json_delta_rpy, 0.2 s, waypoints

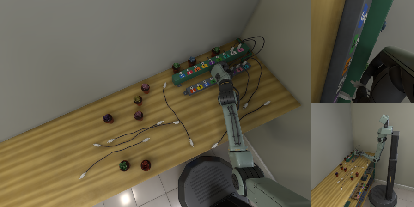R 652 -340 70, 26 -91 -33, 96 28 -2, 0, tips 23 42 129, 25 66 131, 8 53 78, -14 51 69. Base. Camera 347 191 840, 38 -8 -92, -45 -88 -11

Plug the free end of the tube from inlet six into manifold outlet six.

{"arm": {"position": {"x": 0.0, "y": 0.1, "z": 0.0}, "rotation": {"roll": 0.2, "pitch": 0.0, "yaw": 0.0}, "thumb": {"thumb_x": 3.0, "thumb_y": 24.0, "thumb_z": -14.0}, "index": {"index_x": 6.0, "index_y": -24.0, "index_z": -18.0}, "middle": {"middle_x": 0.0, "middle_y": 0.2, "middle_z": -1.3}, "ring": {"ring_x": 0.0, "ring_y": 0.2, "ring_z": -0.1}}, "base": {"forward": 0.4, "left": 0.0, "turn_left": 0.0}}
